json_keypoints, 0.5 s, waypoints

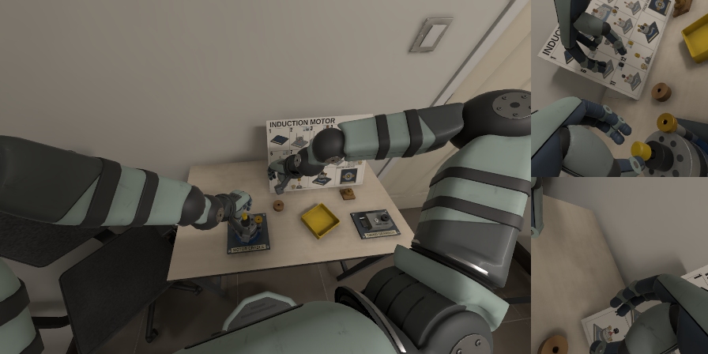R 465 -161 173, 0 0 -100, 96 29 0, 40, tips 12 13 104, 20 66 106, 5 65 105, -8 34 56. L 395 -29 156, 2 -2 -100, -78 63 -3, 24, tips 13 -21 104, 20 -58 105, 5 -57 105, -8 -33 55. Base. Head -16 51. Camera 128 -22 646, 61 -18 -78, -28 -96 0
{"right": {"points": [465.0, -161.6, 293.1, 436.4, -170.0, 173.1, 493.6, -152.8, 173.1], "thumb": [12.2, 13.4, 104.3], "index": [19.7, 65.9, 105.6], "middle": [5.4, 65.5, 105.3], "ring": [-8.1, 33.6, 55.6]}, "left": {"points": [391.8, -26.7, 275.5, 377.6, -15.2, 154.8, 411.7, -42.9, 156.2], "thumb": [12.6, -21.1, 104.1], "index": [19.9, -57.8, 104.9], "middle": [5.4, -57.4, 104.8], "ring": [-8.1, -33.4, 55.0]}, "base": [0.0, 0.0, 0.000], "head": [-0.282, 0.885]}

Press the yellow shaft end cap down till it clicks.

{"right": {"points": [464.1, -162.3, 293.0, 435.6, -170.6, 173.0, 492.8, -153.4, 173.1], "thumb": [12.4, 13.6, 104.3], "index": [19.7, 66.4, 105.6], "ring": [-8.1, 33.6, 55.8]}, "left": {"points": [391.0, -27.6, 276.3, 375.9, -16.8, 155.8, 409.3, -43.8, 156.9], "thumb": [12.6, -22.1, 104.1], "index": [19.1, -58.7, 104.9], "middle": [5.4, -56.4, 104.8], "ring": [-8.1, -34.4, 54.5]}, "base": [0.2, 0.5, 0.000]}
